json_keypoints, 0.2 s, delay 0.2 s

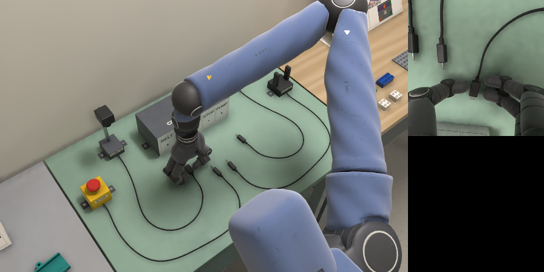R 604 -176 2, 0 0 -100, -5 100 0, 28, tips 0 -26 158, 15 24 159, -15 24 159. Base. Camera -29 246 1147, 49 -37 -79, -61 -79 -1
{"arm": {"points": [604.3, -175.2, 121.8, 605.1, -199.5, 1.9, 602.6, -151.7, 1.7], "thumb": [0.0, -25.9, 158.3], "index": [15.2, 24.5, 159.5], "middle": [-15.2, 24.5, 159.4]}, "base": [0.0, 0.0, 0.000]}

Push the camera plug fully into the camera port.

{"arm": {"points": [604.4, -174.5, 120.2, 604.9, -196.8, 0.3, 602.7, -153.1, 0.2], "thumb": [0.0, -22.0, 158.7], "index": [15.2, 20.7, 159.7], "middle": [-15.2, 20.2, 160.0]}}
